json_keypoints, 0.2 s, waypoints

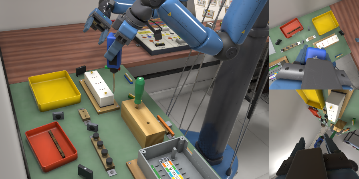R 526 -138 206, 44 86 -26, -73 17 -66, 68. L 527 138 271, 45 -22 -87, -45 -89 0, 46. Base. Camera 738 907 684, -30 -76 -57, -95 31 8
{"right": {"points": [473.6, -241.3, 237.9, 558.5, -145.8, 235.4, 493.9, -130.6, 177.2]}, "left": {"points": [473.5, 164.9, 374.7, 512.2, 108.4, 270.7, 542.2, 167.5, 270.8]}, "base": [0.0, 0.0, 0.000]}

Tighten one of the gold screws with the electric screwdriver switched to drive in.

{"right": {"points": [473.4, -241.1, 236.9, 546.1, -136.2, 245.2, 505.9, -139.3, 166.7]}, "left": {"points": [476.8, 140.9, 373.2, 517.7, 88.8, 269.3, 543.2, 139.2, 269.4]}, "base": [0.0, 0.0, -0.001]}
